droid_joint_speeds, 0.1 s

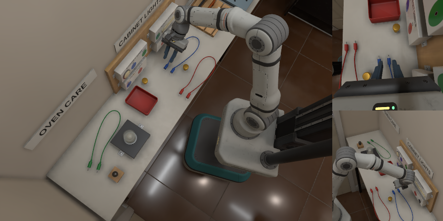R joints 32 23 104 28 63 -120, 523 -174 81, 13 42 -90, 96 -30 0, 26. Torso joints 411. Base. Camera 440 406 1036, 2 -32 -95, -96 -26 6

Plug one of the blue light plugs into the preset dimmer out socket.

[-0.01, 0.15, -0.05, 0.01, -0.05, -0.05, 0.76, 0.000, 0.000, 0.000, 0.00]
